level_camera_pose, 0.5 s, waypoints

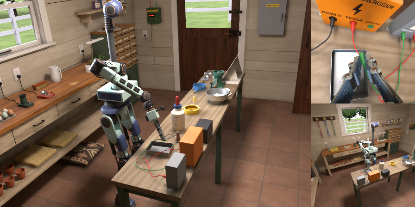R -22 949 1626, 34 85 -41, -11 -39 -91, 13. Base. Camera 1078, -3 40 92, 100 7 0
R494737657534585459489461409013 B500500500

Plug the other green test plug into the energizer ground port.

R506746643535578448462461416000
